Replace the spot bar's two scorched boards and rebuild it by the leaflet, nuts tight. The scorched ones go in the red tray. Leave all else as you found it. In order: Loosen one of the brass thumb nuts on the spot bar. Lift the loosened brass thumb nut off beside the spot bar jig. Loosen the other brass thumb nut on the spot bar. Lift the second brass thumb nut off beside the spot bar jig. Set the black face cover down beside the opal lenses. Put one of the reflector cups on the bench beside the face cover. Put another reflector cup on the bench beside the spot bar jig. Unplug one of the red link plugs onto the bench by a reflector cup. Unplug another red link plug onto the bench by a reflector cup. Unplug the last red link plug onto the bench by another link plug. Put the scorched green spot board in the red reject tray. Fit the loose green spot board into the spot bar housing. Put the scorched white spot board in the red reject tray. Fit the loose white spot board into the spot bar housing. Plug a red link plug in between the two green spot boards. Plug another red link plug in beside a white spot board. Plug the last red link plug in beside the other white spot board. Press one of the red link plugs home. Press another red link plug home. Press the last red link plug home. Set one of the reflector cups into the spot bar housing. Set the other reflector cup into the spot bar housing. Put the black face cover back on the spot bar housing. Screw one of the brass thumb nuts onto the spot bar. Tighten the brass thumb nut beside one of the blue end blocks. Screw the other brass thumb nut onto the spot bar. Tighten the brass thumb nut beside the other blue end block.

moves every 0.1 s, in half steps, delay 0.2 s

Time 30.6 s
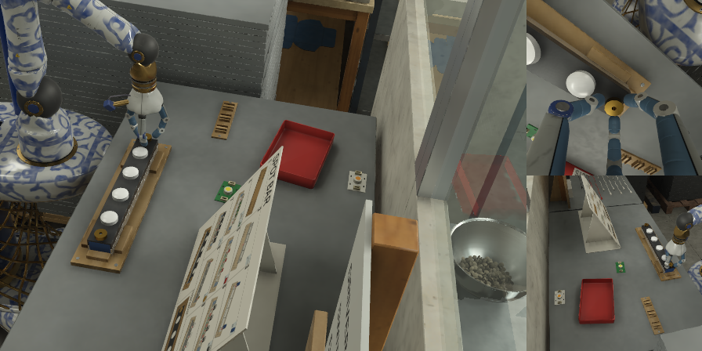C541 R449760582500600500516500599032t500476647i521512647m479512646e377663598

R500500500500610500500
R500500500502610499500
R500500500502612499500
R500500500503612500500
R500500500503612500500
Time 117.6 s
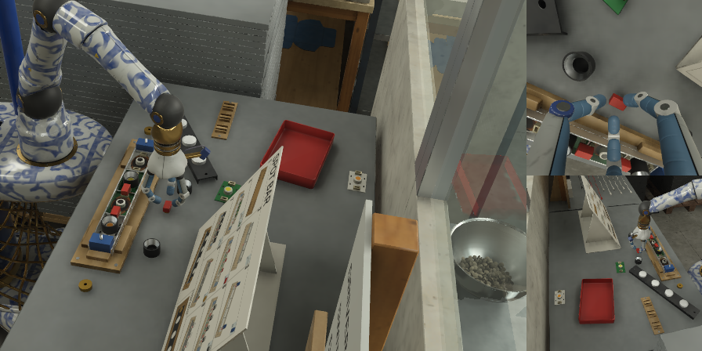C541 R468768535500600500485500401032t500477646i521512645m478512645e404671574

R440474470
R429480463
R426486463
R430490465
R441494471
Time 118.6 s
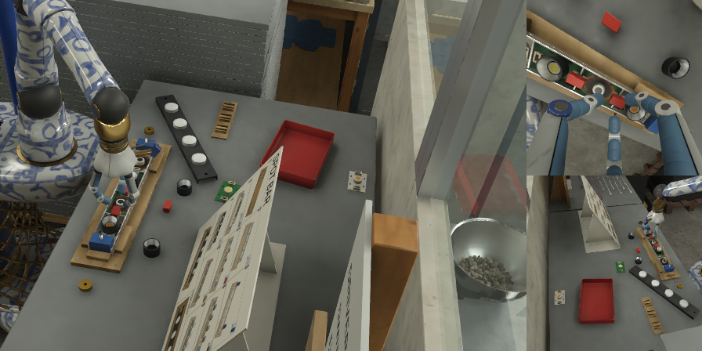C541 R441759521501600501485501401035t500475647i522513646m478513646e392667580

R500500500
hold
R500502500t500503500i498499500m502499500
R501510502t500503499i497499499m503498499
R503518500t500510496i489494495m511493495
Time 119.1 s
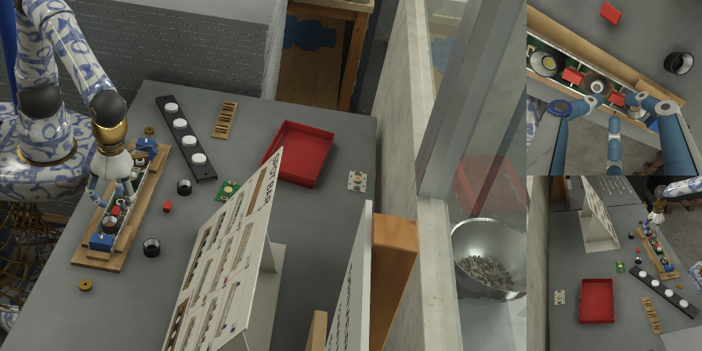C541 R440760521500600500485500401035t500475647i522513646m478513646e392667579

R500520500t500501500i500500501m500499500
R500520500t500506498i493496497m507496497
R500516500t500496502i503502503m496502503
R500512500t500503499i496498499m504498499
Rt500496502i504502503m496503503
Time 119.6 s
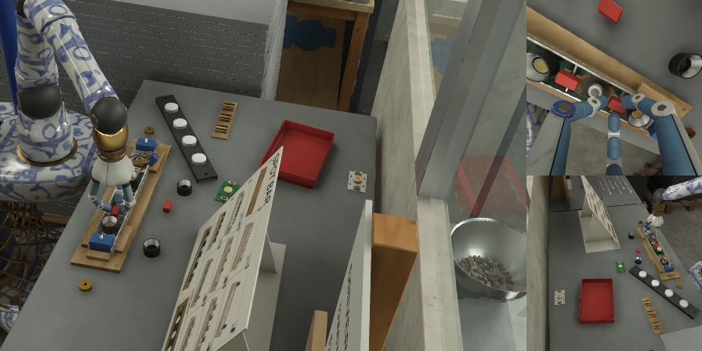C541 R440765521500600500485500401019t500482645i515509644m485508644e393667578

Ri503501501
Rm496503502
Rm498501500
Rt500503500i498499500m503498500
R500502500t500505500i496498500m505497500
R500504500t500505500
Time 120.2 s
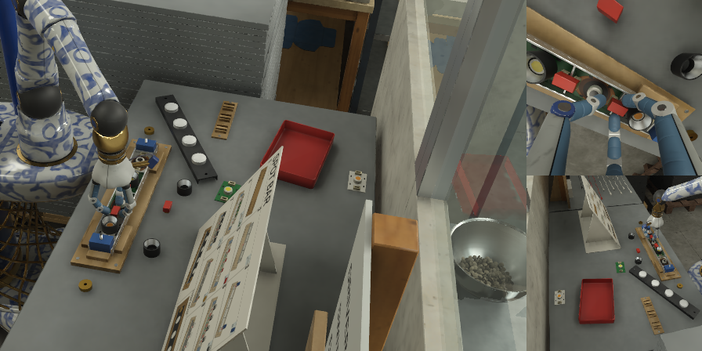C541 R440766521500600500485500401028t500478647i519511646m481511647e393667577

Rt500505500i496498500m505497500
Rt500505500i496498500m501500500
Rt500505500i498499500
Rt500504498i495497498m507496497
Rt500510494i486492492m517490491
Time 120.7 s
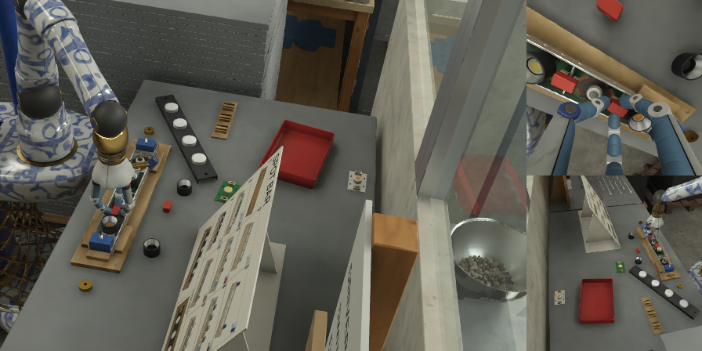C541 R440766521500600500485500401017t500485647i515508647m485509647e393668577

Rt500514491i481489487m522487486
Rt500514492i481490488m520489487
Ri482491489m520490488
hold
hold
R502498499
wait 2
R502496499t500516491i478490486m523488485
R502494499t500518490i476488484m526487483
R502492499t500519489i475488483m527486482
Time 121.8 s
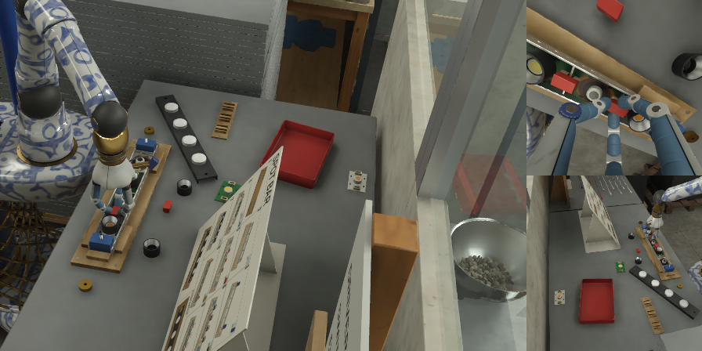C541 R440766521500600500485500401013t500487646i513507646m487507646e393668577

R500492500
R500492500t500516491i478489486m524488485
R500492500t500512493i482492489m520491488
R500494500
hold
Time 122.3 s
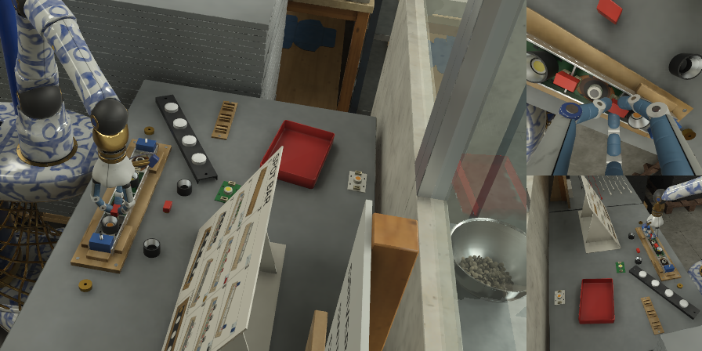C541 R440764521500600500485500401012t500488645i513507646m487507646e393667578

Rt500512494
hold
hold
hold
hold
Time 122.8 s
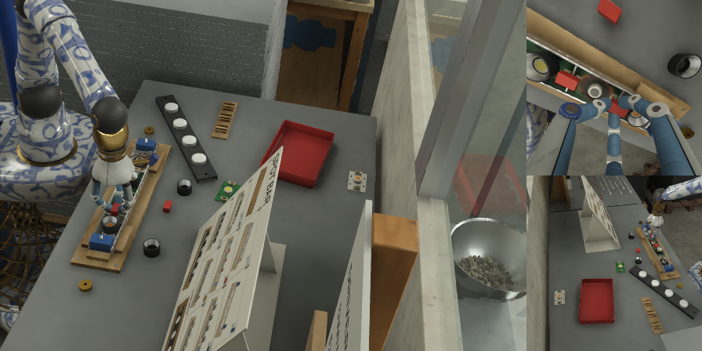C541 R440764521500600500485500401012t500487645i513507646m487507646e393667578

R498500501
hold
R500500500
hold
Ri481493489
R500492500
R502476499
R505468490
R512472477
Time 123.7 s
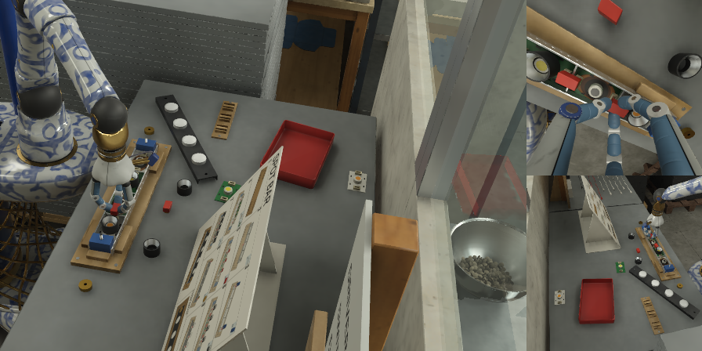C541 R440763521500600500485500401012t500487645i513507646m487507646e393667578

R522484458
R531492441e521520445
R540498426
R545504414t500514493i478492487m523489486
R549510410t500516491i476490485m525488484
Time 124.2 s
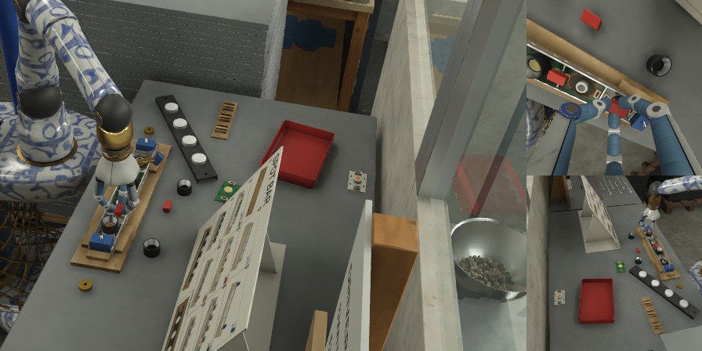C541 R445757512500600500485500401012t500487645i513507646m487507646e396670572

R548514411t500518489i473489482m527486481
R541522419t500518490
R535532436t500517490
R523540456
R513544478
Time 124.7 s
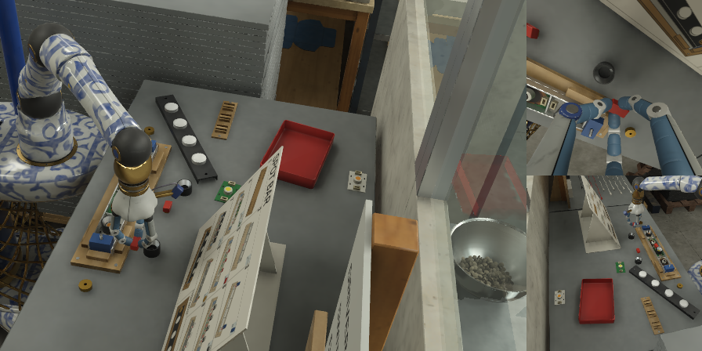C541 R456760491499600501485501401012t500488645i513508646m487507646e407684552

R505544490t500514492i476490485m525488483
R503536497t500511495i481492489m521491488
R500524500
hold
Ri480493489m521491487
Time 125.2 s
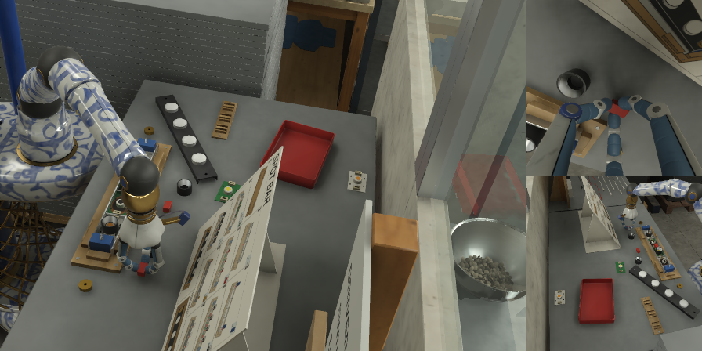C541 R461771483500600500485500401012t500488645i513508646m487507646e412691546

R500500500
hold
Rt500506497i490496495m511495494
R500502500t500499500i500499500m501500500
Ri501500500m499500500
Rt500499500i501501500m499501500
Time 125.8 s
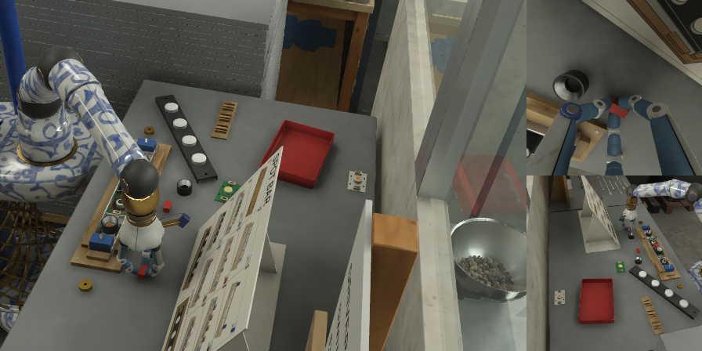C541 R461773483500600500485500401013t500488646i513508646m487508647e412691546

Rt500498500i501501500m499501500
R500500500t500497500i502502500m498502500
R500490500t500490500i508505500m493505500
R500474500i508505500
R498462504500498500500t500493500i505503500
R498458510500492500500i501501500
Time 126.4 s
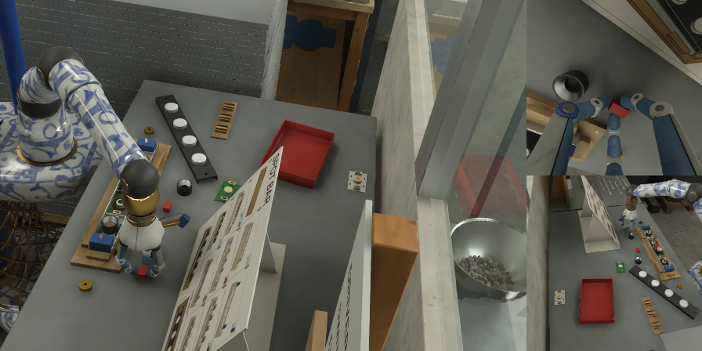C541 R461772483500600500485500401023t500482646i518510646m483510647e412691546

R494462524500470500500
R487468540500436500500e469468522
R483474551500410500500e460464527
R480482557501402502500e459464530
R481488558500400503500
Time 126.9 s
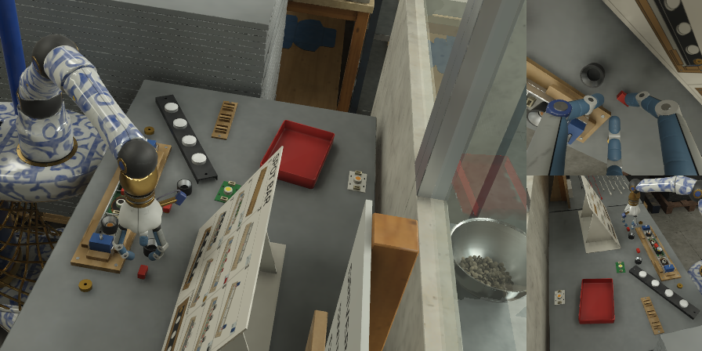C541 R459763488500600500510500401035t500475646i522513646m478513647e407685550

R481492561501400502500
R481496561501400502500
R480496559501400502500
R481496561501398502500
R481496561501398502500
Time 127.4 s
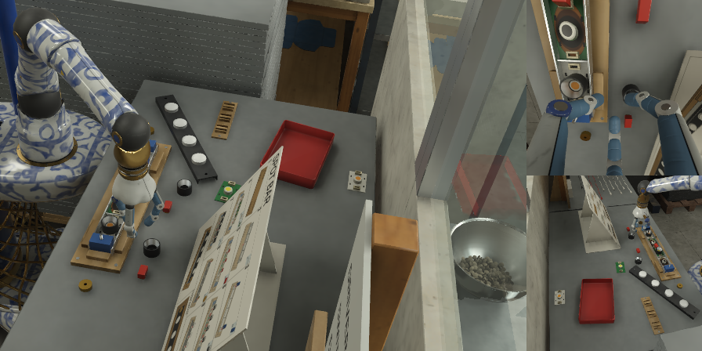C541 R454759504500600500586500449035t500475646i522513646m478513647e397676559

R481496561501400502500
R480496559501400502500e473480539
R480496559500398500500e474482543
R481496558501400502500e481482548
R483496560501402502500e488484553
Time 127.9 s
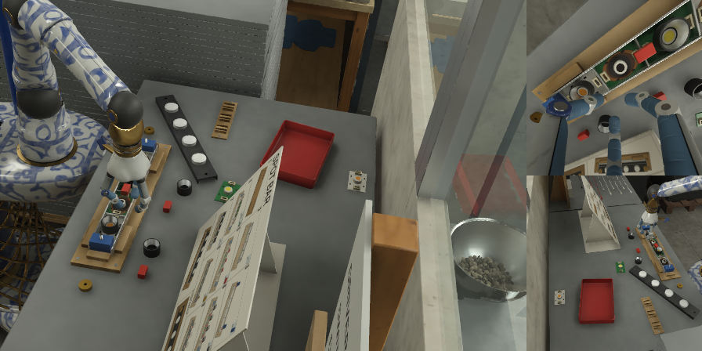C541 R448758521500600500592500540035t500475646i522513646m478513647e390669571

R483498557501404502500
R484504548501420502500
R489510533500446500500
R494512518500470500500
R498506507501488502500
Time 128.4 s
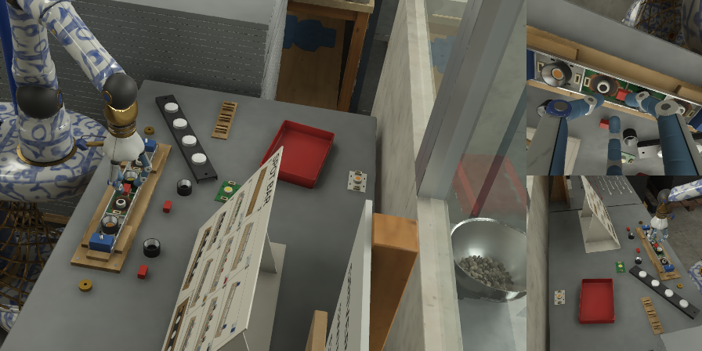C541 R444758535500600500534500594035t500475646i522513646m478513647e386665585

hold
R500500500500500500500
hold
hold
R500508497t500501500i499499500m501499499
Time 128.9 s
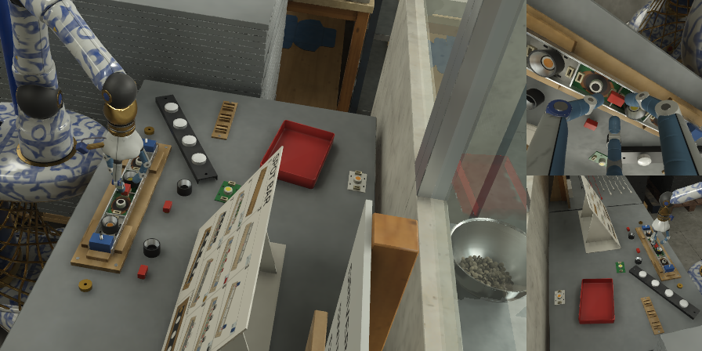C541 R443760538500600500515500599035t500475646i522513646m478513647e386665587

R500516497t500505499i494496498m508495497
R499522498t500501501i499499501m502498500
R500522500t500503499i496498499m504497499
R500516500t500511496i487493494m512493494
R500510500t500502499i497499499m502499499
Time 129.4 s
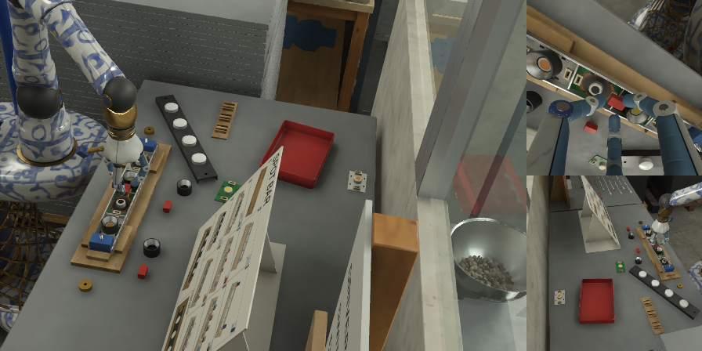C541 R442763538500600500515500599027t500478646i519511646m482511645e386665585

R500506500t500506498i493496497m507496497
Rt500494503i507504504m493504504
Ri508505504m492505504
Ri508506504m491506504
Ri503502501m497502501
